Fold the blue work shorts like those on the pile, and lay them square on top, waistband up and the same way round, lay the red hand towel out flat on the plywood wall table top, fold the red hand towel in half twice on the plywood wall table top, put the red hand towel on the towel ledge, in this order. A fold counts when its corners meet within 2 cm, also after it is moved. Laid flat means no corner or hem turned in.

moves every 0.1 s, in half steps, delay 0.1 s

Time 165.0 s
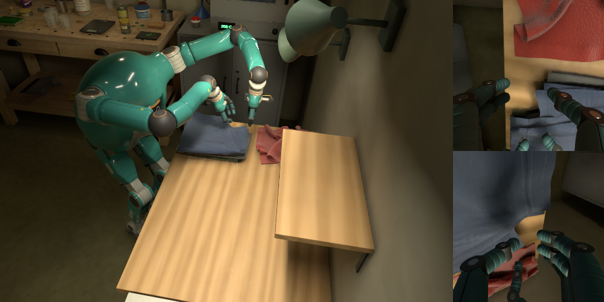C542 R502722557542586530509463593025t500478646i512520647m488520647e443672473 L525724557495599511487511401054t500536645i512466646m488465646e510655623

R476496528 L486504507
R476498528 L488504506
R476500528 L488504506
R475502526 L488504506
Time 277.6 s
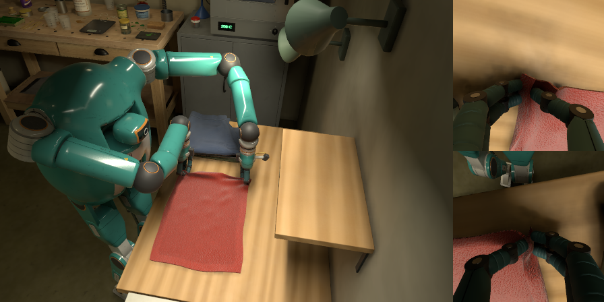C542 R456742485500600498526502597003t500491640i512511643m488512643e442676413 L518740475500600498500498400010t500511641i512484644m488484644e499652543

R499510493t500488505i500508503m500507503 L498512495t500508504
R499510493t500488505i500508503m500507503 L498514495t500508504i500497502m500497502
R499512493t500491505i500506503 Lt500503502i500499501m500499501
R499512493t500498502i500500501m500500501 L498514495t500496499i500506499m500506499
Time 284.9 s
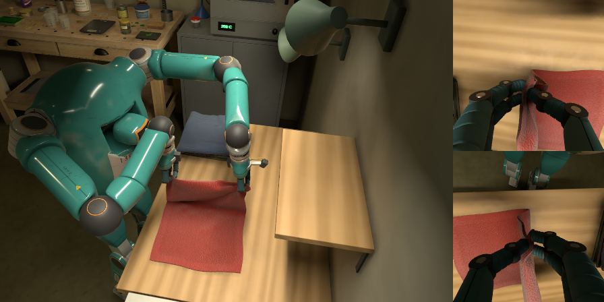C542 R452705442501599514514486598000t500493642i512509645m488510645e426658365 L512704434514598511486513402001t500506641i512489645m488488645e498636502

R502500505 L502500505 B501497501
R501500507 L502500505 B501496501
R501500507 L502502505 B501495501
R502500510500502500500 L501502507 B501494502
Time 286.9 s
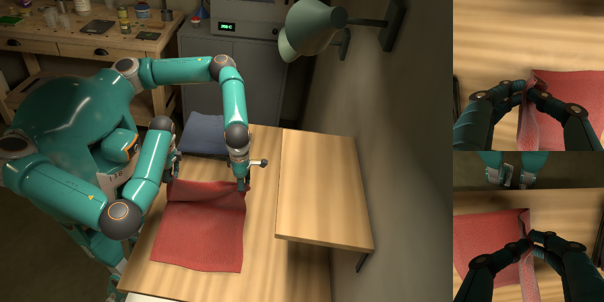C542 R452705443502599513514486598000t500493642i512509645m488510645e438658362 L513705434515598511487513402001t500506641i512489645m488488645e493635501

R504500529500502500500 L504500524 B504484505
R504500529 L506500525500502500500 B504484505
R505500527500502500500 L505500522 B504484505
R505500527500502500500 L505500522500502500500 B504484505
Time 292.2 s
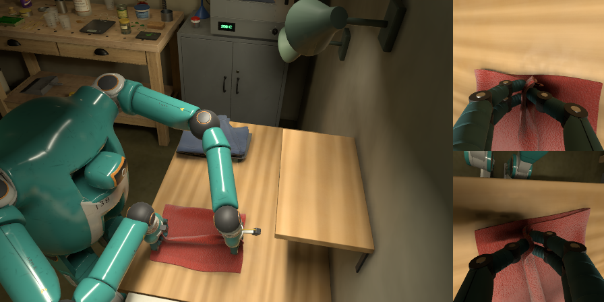C542 R446736402507593537512463592000t500493642i512509645m488510645e416679311 L508735399517592535490537407001t500506641i512489645m488487646e481655448

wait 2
R500500500
Li500520491
hold
R500498500
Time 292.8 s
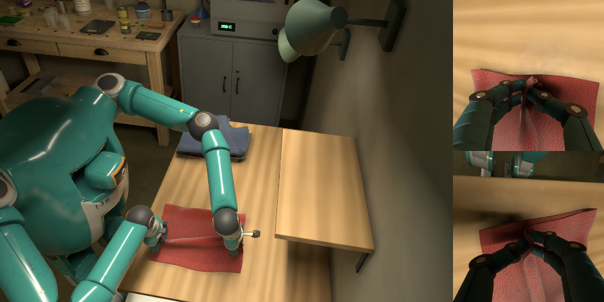C542 R446736402507593536512463592000t500493642i512509645m488510645e416679311 L508735399517592534490536407001t500506641i512489645m488487646e481655448

L500498500t500481489
hold
hold
hold
R500500496t500518490i500484492m500483491 L500500496t500483491i500518491m500519491
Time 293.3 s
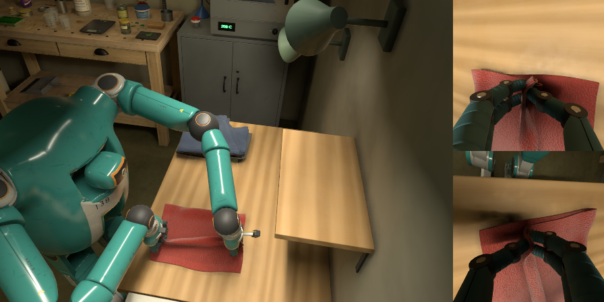C542 R446736402507593536512463592000t500493642i512509645m488510645e416679311 L508735399517592534490536407001t500506641i512489645m488487646e481655448

R500500491t500507497i500493497m500492496 L498500490t500495498i500508496m500510496
R499502488t500492503i500506501m500505501 L499502488t500509503i500496500m500498500
R499502488497500501500t500488504i500508502m500508502 L499502488497500501500t500513504i500493501m500495500
R498502490492500503500t500482504i500513502m500512502 L500502491492500503500t500518504i500489501m500491500
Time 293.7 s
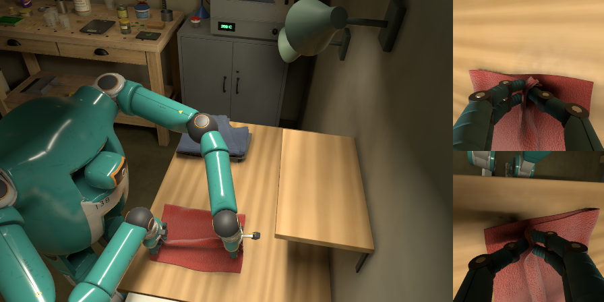C542 R446736400507593536512463592004t500490643i512512645m488512646e415678310 L508735397517592534490536407006t500510642i512488645m488486646e480655446

R499500493488500503500t500490502i500507501m500507501 L499500493488500503500t500511503i500493501m500494501
R501500494485500504500t500492500i500508500m500507500 L499500493483500503500t500508501i500493501m500493501
R500498491483500503500t500498500i500503500m500503500 L499500493483500503500i500496500
R497498492481500502500t500495500i500505500m500506500 L500500491483500503500t500504500i500494500m500494500
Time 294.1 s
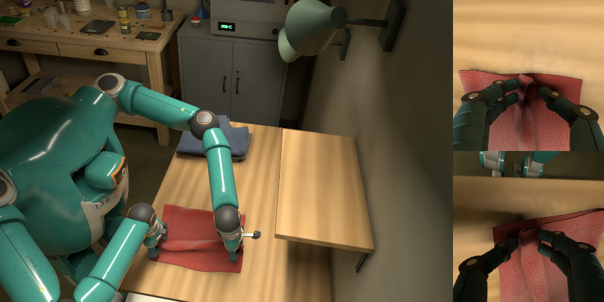C542 R446736398504597525512474596030t500476646i512523647m488522647e419676312 L508735395515596523489525404031t500525646i512478647m488477647e482655451

R498500490481500502500t500497500m500504500 L498500490481502502500i500496500m500497500
R498500490482500505500t500495500i500506500m500506500 L498498490481502502500t500504500i500495500m500495500
R500498491482500505500t500497500i500503500m500503500 L498498490482500505500
R500498491481500502500t500495500i500505500m500505500 L498500490482500505500t500505500i500495500m500495500
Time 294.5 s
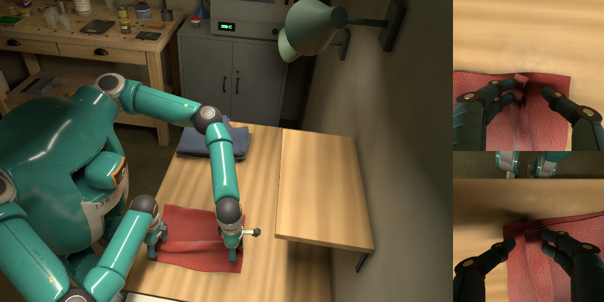C542 R445736395502599512513488598039t500471646i512528647m488528647e424673317 L507735392512599510488511401040t500529646i512472647m488472647e483655457

R498498490483500503500 L500500491483500503500t500503500i500497500
R498498490486500502500t500496500i500505500m500505500 L500498491486502502500t500504500i500496500m500496500
R499500493490500502500t500497500 L499498493488502501500
R500500496495500502500
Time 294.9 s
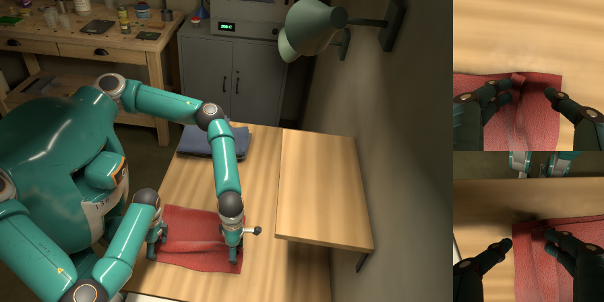C542 R445736393501600502513498599047t500467646i512532647m488532647e427672320 L507735390511599499487501401047t500532646i512469647m488468647e484656461

Lm500499499
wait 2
L500500500
hold
R503500504498500499500 L499500497499500502500
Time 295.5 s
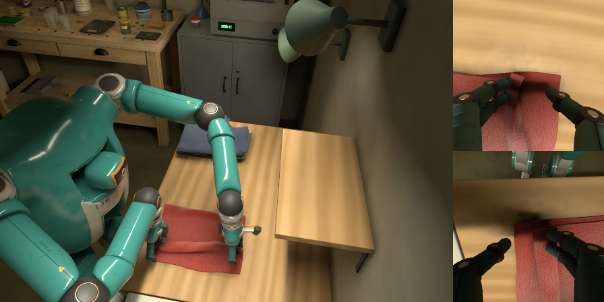C542 R445736393500600500513500599050t500466646i512533647m488533647e428671320 L507735390511599498487499401050t500534646i512467647m488466646e484656462

R506498507 L500498496498500504500
R510496511497498501500 L500498496498500504500
R512494512495496502500 L501498494496500505500
R514496513 L500500491496500505500
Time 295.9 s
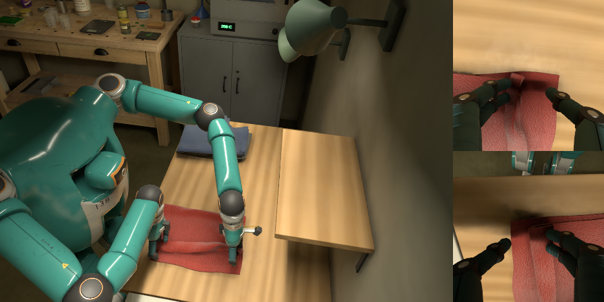C542 R446735395500600498512502599050t500466646i512533647m488533647e429671322 L507735389508600497487498401050t500534646i512467647m488466646e484656462

R514498513496498500500 L500500491496500505500m500501501
R515498510495496502500 L498498490496500505500
R515500510495496502500 L500498491496500505500
R519500511496498500500 L500500491496500505500m500502500
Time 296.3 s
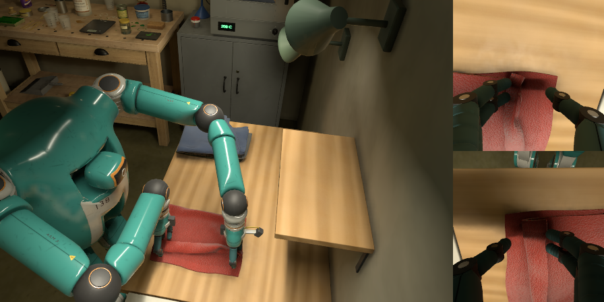C542 R450735397499600494509506599050t500466646i512533647m488533647e433670327 L506734387504600493487494401050t500534646i512467647m488466647e484657462

R519500511495498502500 L498502490496500505500
R518500509495496502500 L499500488496500505500
R516502508493496501500 L499500488496500505500
R511506505 L497502488494500504500
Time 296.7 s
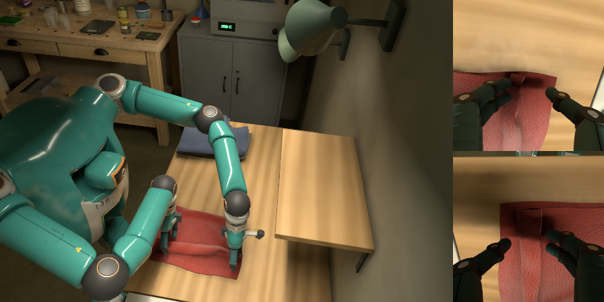C542 R454735399498599490507510599050t500466646i512533647m488533647e435669333 L506734385501600490487490401050t500534646i512467647m488467647e484658461

R506508505496498500500 L499502488494500504500
R503510504 L500500491496500505500m500502499
R501510503497500501500 L499500493
hold
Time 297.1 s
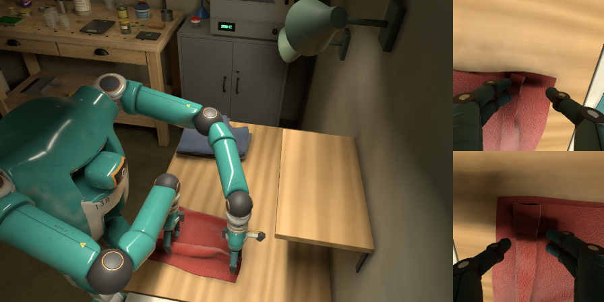C542 R455737400498599487506513599050t500466646i512533647m488533647e437669336 L506734382498599487487486402049t500534646i512467647m488467647e484660460

hold
hold
R500488500 L501488503
R500476500 L501476507m500500501
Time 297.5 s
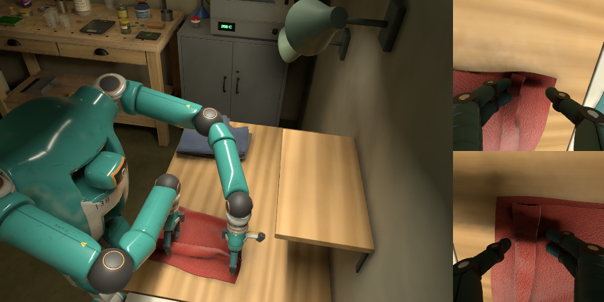C542 R455736400497599486506514599050t500466646i512533647m488533647e437669337 L505734382498599487487486402049t500534646i512467647m488468646e484659460

R501470498501498498500 L503470512500498500500
R499470497503494499500t500497500i500503500m500503500 L503472517499492502500t500504500i500496500m500496500
R500472496504486502500 L501470521501486503500
R501474494504478502500t500496500i500504500m500503500 L501472525503478504500
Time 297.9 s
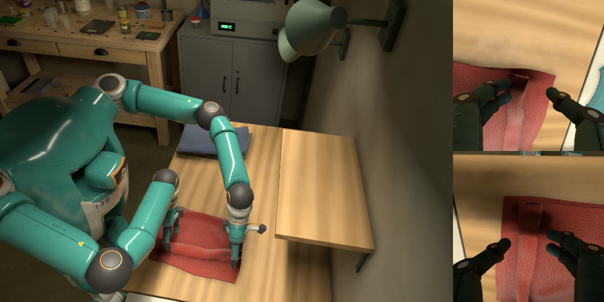C542 R455731400498599488502512599052t500465646i512534647m488534647e437666335 L506728385498599486492486401052t500535646i512466647m488466647e485656463

R502474486504476500500t500495500i500505500m500504500 L499472530503474504500t500504500i500496500m500495500
R502474481506474501500 L497474534503474504500t500504500i500496500
R504478478506474501500t500494500i500506500m500506500 L495476538503472504500t500506500i500494500m500494500
R505482476506474501500t500497500i500503500m500504500 L494480537503472504500t500503500i500496500m500496500
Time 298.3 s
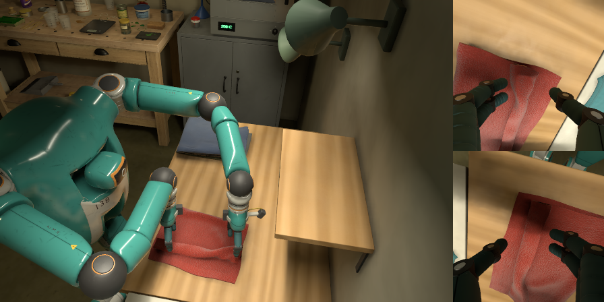C542 R455725396500600491483508598061t500460646i512539647m488538647e436662330 L506722392498599488511488401061t500540646i512461647m488462647e486652470

R508484475505474503500t500494500i500506500m500507500 L494482537503472504500t500506500i500494500m500494500
R508486475505474503500t500496500i500504500m500504500 L492486536503472504500t500504500i500496500m500496500
R508488475506474501500t500493500i500507500m500507500 L490492535503472504500t500507500i500493500m500493500
R508492475506474501500t500496500i500504500m500504500 L489496532502472505500t500504500i500496500m500496500
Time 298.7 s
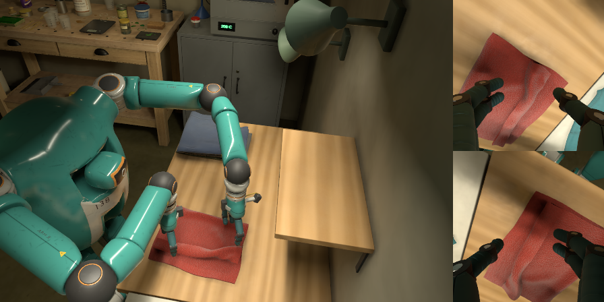C542 R457721390500600497462503592074t500453646i512545647m488545647e432659322 L504718401499599489535491407074t500546646i512455647m488455647e486648480

R509496480506474501500t500493500i500507500m500507500 L488498530502472505500t500507500i500493500m500493500e498488528
R510498485504472500500t500496500i500504500m500504500 L488498530501472503500t500504500i500496500m500496500
R511498485503472499500t500493500i500507500m500507500 L485498526501472503500t500507500i500493500m500493500
R510500487503474499500t500497500i500503500m500503500 L483502527503472504500t500503500i500497500m500497500
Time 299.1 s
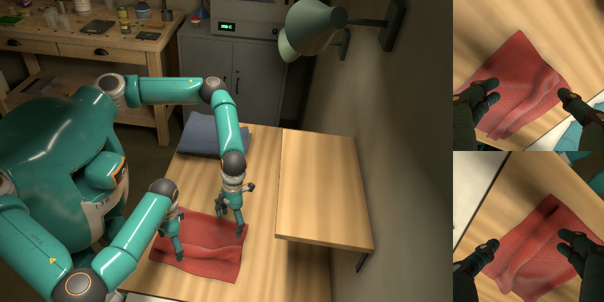C542 R459721387501600500445500584086t500448646i512551647m488550647e430658318 L501718407499599490552492415086t500552646i512449647m488450647e486646485

R511500485503474499500t500494500i500507500m500507500 L483502527503472504500t500507500i500493500m500493500
R513500486503474499500t500498500i500503500m500503500 L481500526501474503500t500502500i500498500m500497500
R514500489501474498500t500493500i500507500m500507500 L476500526501474503500t500507500i500493500m500492500
R514500489501472498500t500497499i500503499m500503499 L475500526503472504500t500502500i500497500m500497500
